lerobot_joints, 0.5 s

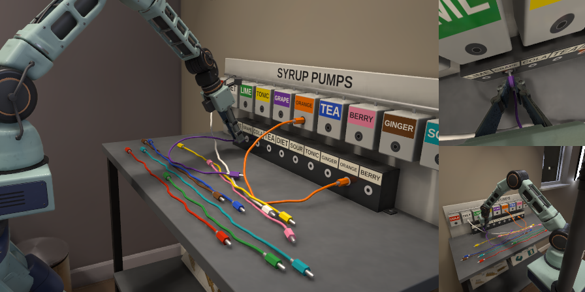R joints -19 40 -2 90 -22 22 37, 692 169 919, 50 0 -86, -1 -100 0, 15. Torso joints 335. Base. Camera 47 -869 1221, 47 84 -27, 88 -48 2
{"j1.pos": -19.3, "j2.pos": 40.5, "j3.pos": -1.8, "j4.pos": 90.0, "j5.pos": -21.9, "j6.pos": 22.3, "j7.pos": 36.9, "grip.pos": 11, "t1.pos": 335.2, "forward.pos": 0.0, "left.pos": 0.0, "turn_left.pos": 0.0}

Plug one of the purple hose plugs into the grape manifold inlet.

{"j1.pos": -17.7, "j2.pos": 43.2, "j3.pos": -0.4, "j4.pos": 85.0, "j5.pos": -21.2, "j6.pos": 24.4, "j7.pos": 35.1, "grip.pos": 0, "t1.pos": 335.2, "forward.pos": -0.2, "left.pos": 0.0, "turn_left.pos": 0.0}
